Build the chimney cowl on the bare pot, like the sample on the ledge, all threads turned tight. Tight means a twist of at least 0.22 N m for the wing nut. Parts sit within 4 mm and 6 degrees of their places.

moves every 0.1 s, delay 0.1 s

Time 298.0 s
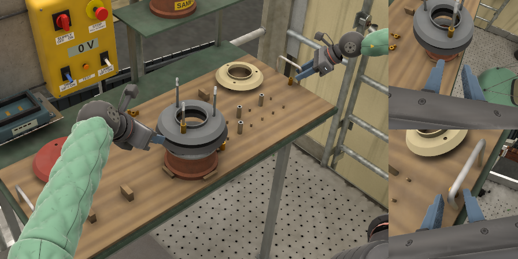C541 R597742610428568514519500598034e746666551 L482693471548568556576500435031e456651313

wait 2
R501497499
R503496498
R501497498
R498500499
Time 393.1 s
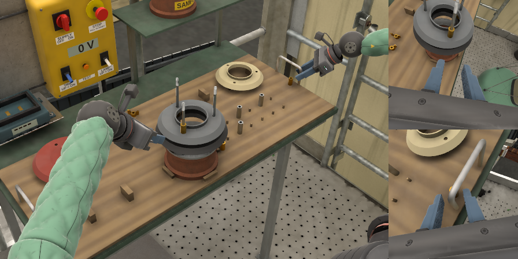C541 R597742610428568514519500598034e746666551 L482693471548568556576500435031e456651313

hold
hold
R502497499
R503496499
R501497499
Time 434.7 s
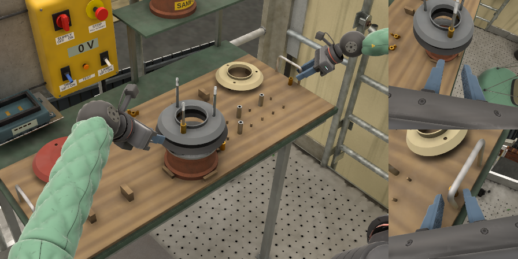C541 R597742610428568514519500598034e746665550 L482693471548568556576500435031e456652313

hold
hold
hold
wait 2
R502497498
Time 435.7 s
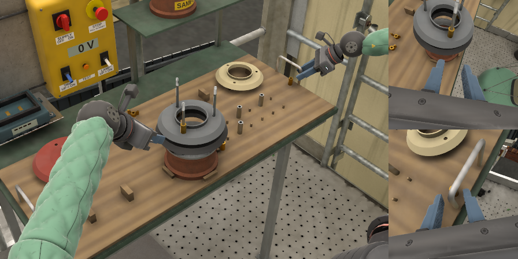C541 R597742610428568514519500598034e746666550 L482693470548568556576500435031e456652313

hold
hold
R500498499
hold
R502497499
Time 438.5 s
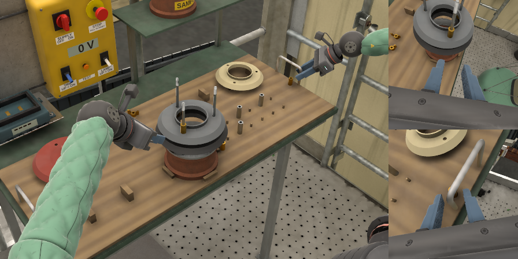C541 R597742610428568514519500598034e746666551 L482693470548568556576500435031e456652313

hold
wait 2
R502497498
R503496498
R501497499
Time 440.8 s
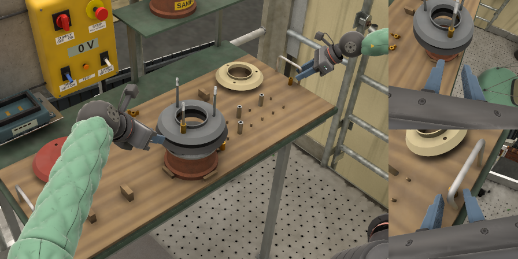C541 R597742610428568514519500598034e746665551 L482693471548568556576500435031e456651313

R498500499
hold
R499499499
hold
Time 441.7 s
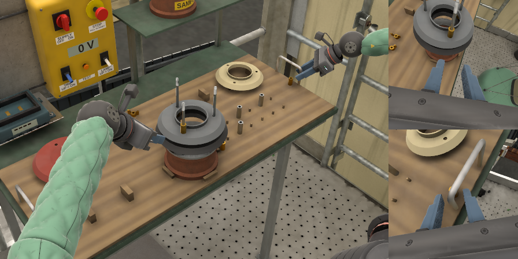C541 R597742610428568514519500598034e746665551 L482693471548568556576500435031e456651313

R498500499
hold
hold
hold
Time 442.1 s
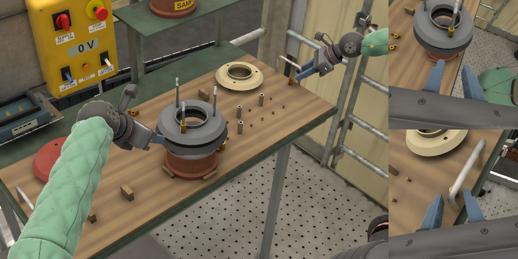C541 R597742610428568514519500598034e745665551 L482693471548568556576500435031e456651313

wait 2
R502497499
R503495499
R501497499
R498500499
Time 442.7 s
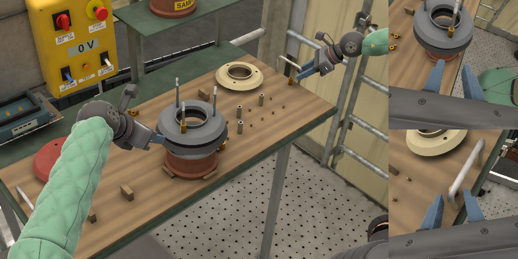C541 R597742610428568514519500598034e746665550 L482693471548568556576500435031e456651313

hold
hold
hold
hold
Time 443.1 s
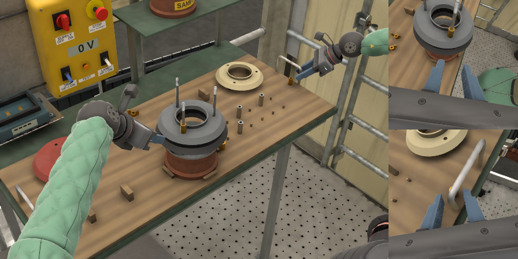C541 R597742610428568514519500598034e746665551 L482693471548568556576500435031e456651313

hold
R502497499
R503496499
R501498499
R498500499
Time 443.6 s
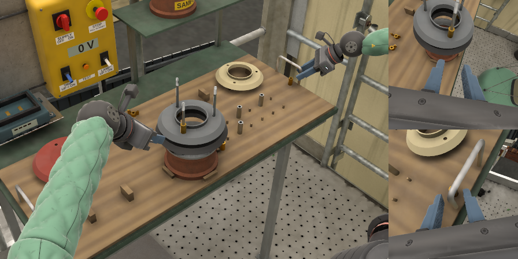C541 R598741610428568514519500598034e746665550 L482693471548568556576500435031e456651313

hold
R499499499
hold
hold
R502497499
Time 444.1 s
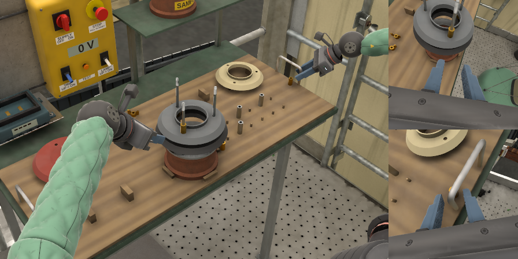C541 R597742610428568514519500598034e746665551 L482693471548568556576500435031e456651313

R503496499
R501497500
R499500500
R498501499
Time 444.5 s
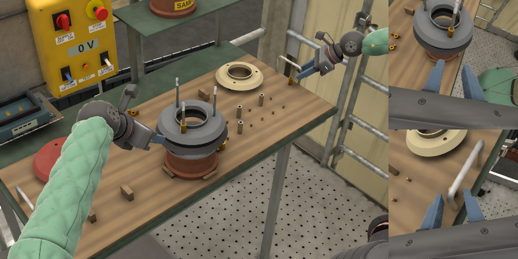C541 R597742610428568514519500598034e746665551 L482693470548568556576500435031e456651313

hold
R500498499
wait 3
R502497498
R503496497
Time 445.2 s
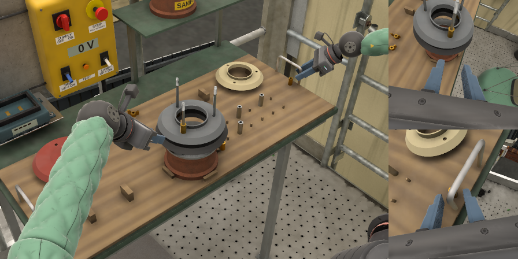C541 R597742610428568514519500598034e745665551 L482693470548568556576500435031e456651313

R501497498
R498500499
hold
hold
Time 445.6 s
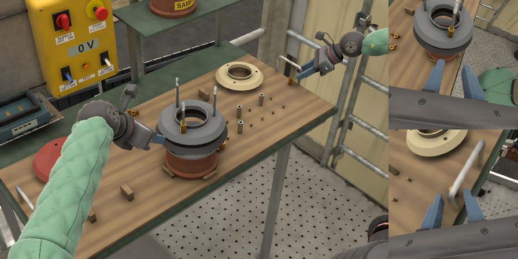C541 R597742610428568514519500598034e746665551 L482693470548568556576500435031e456651313

hold
hold
hold
R502497499
R503496499
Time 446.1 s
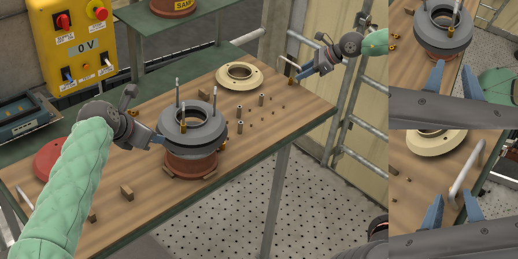C541 R597742610428568514519500598034e746665551 L482693470548568556576500435031e456651313

R501498499
R498500499
hold
hold
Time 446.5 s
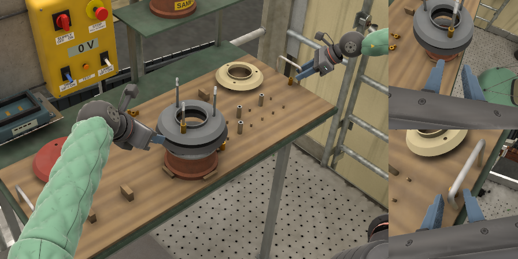C541 R597742610428568514519500598034e746666551 L482693470548568556576500435031e456651313

hold
hold
R502497499
R503496499
R501498499
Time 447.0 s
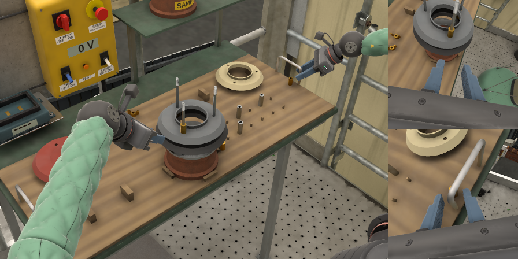C541 R597742610428568514519500598034e746666551 L482693471548568556576500435031e456651313

R498500500
hold
R499499499
hold
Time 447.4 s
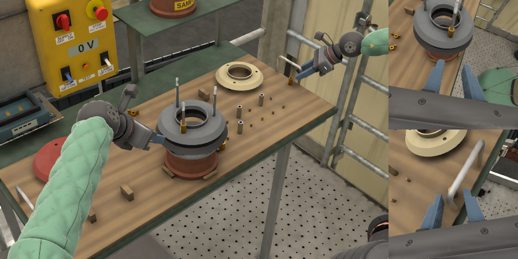C541 R597742611428568514519500598034e746666551 L482693471548568556576500435031e456651313

hold
R502497498
R503496497
R501497498
R498500499
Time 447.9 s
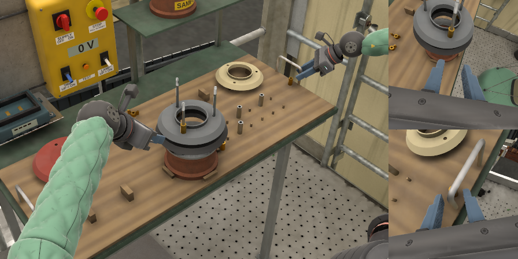C541 R597742610428568514519500598034e746666550 L482693471548568556576500435031e456651313

hold
hold
hold
hold
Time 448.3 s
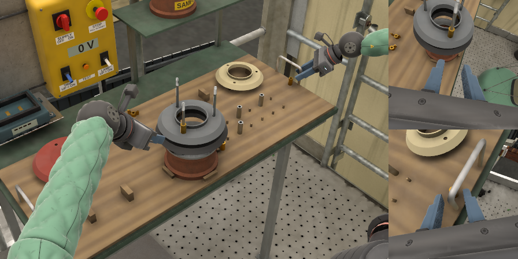C541 R597742610428568514519500598034e746666551 L482693471548568556576500435031e456651313

hold
R502497499
R503496499
R501497500
R498500500
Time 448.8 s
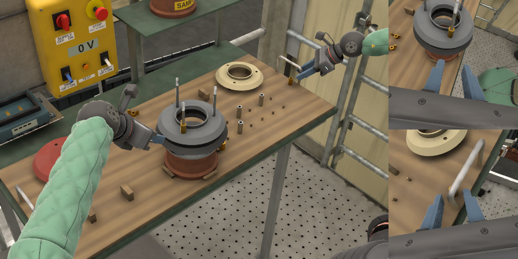C541 R598742610428568514519500598034e746666550 L482693471548568556576500435031e456651313

hold
hold
R500498499
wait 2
R502497498
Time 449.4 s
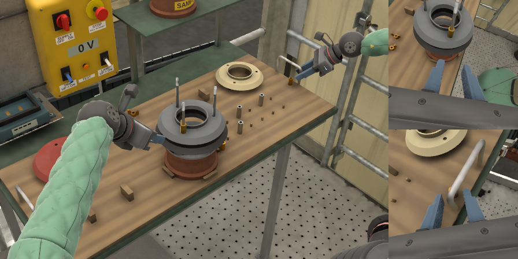C541 R597742610428568514519500598034e746666551 L482693470548568556576500435031e456651313

R503496497
R501497498e495497503
R498500499e491495505
Re491496505
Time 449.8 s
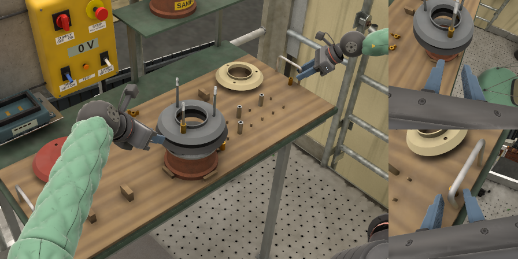C541 R597742610428568514519500598034e746666550 L482693470548568556576500435031e456651313

hold
hold
hold
R502497499
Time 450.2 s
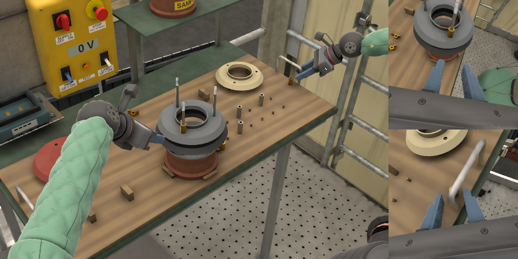C541 R597742610428568514519500598034e745665551 L482693471548568556576500435031e456651313

R503496500
R501497500
R498500500
hold
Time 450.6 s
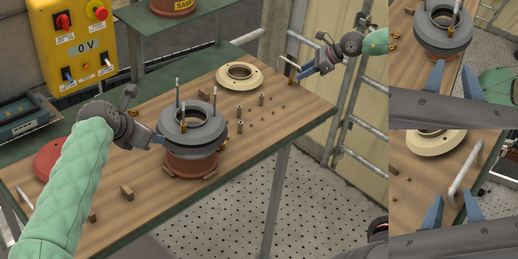C541 R597742610428568514519500598034e746665551 L482693470548568556576500435031e456651313

hold
hold
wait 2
R502496498
R503495497
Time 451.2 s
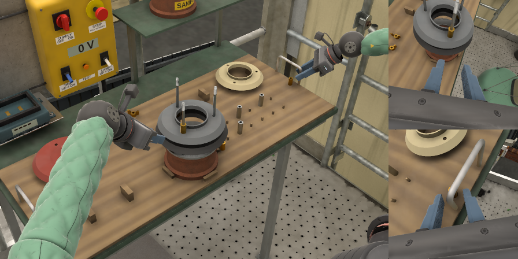C541 R597742610428568514519500598034e745665551 L482693470548568556576500435031e456651313

R501497497
R498500499
R497501499
hold
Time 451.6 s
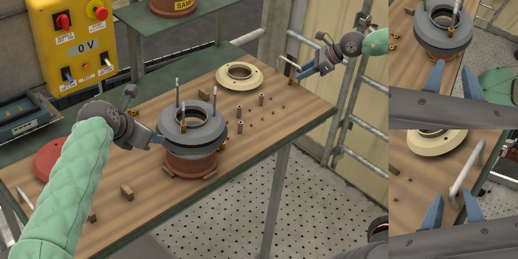C541 R597742610428568514519500598034e746665551 L482693470548568556576500435031e456651313

hold
R501498499
hold
hold
R502497499
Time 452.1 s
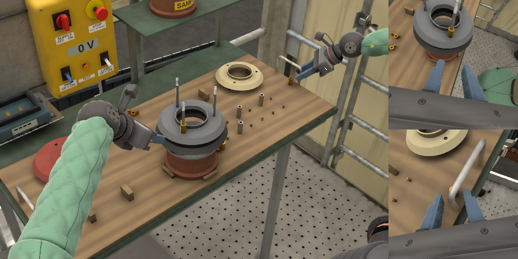C541 R597742610428568514519500598034e745665551 L482693470548568556576500435031e456651313

R503496499
R501497499
R498500500
hold
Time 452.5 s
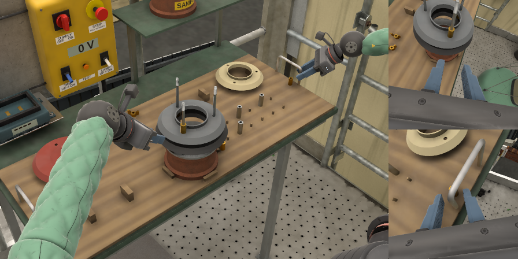C541 R597742610428568514519500598034e746665550 L482693470548568556576500435031e456651313

hold
hold
hold
hold
R502496498
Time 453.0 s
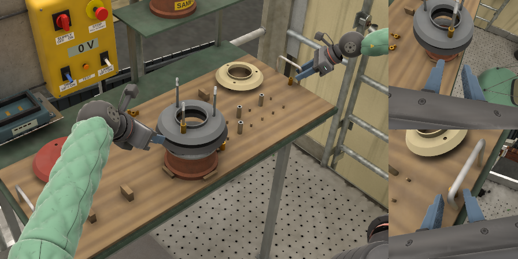C541 R597742610428568514519500598034e745665551 L482693470548568556576500435031e456651313

R503495498
R501498498
R498501499
hold
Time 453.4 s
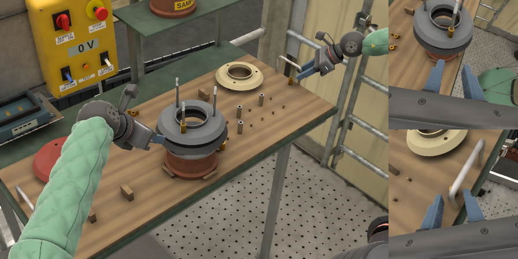C541 R597742610428568514519500598034e746665550 L482693470548568556576500435031e456651313

R499499499
hold
hold
R502496499
R503495499
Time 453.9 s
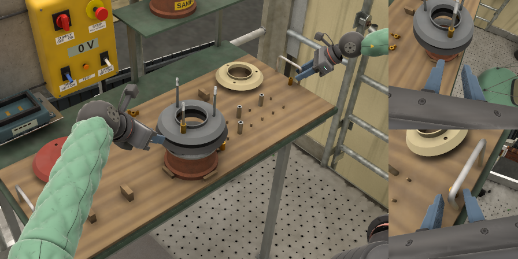C541 R597742610428568514519500598034e745665551 L482693471548568556576500435031e456651313

R501497499
R499500499
R498501499
hold
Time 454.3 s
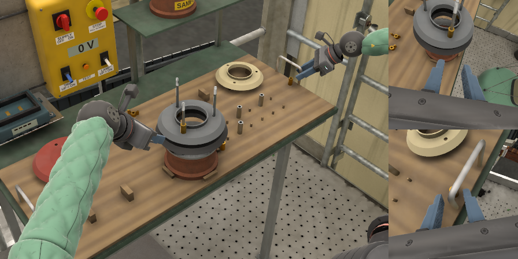C541 R597742610428568514519500598034e746665551 L482693470548568556576500435031e456651313

hold
hold
R502496499
R504495500
R502498500
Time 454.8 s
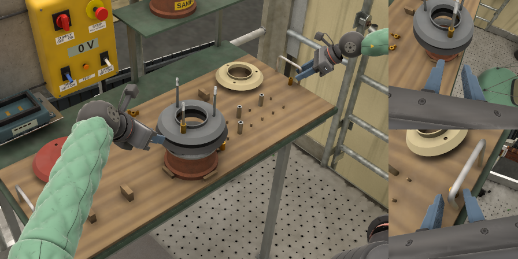C541 R597742610428568514519500598034e746665551 L482693471548568556576500435031e456651313

R498501500
hold
hold
hold
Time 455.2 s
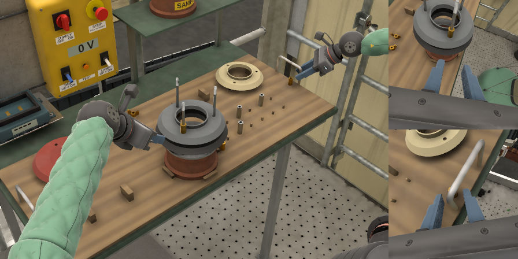C541 R597742610428568514519500598034e745665551 L482693470548568556576500435031e456651313

hold
hold
R502497498
R503496498
R501498499
